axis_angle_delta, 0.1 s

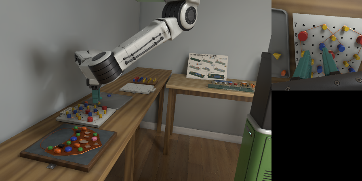R 722 -61 78, -1 0 -100, -23 97 0, 29. Base. Camera 279 904 431, 22 -94 -27, -97 -25 5

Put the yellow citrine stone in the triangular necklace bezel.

position: 1.7 -5.4 -0.3; rotation: -0.06 -0.08 1.00 5.0
base: 0.0 0.0 0.0
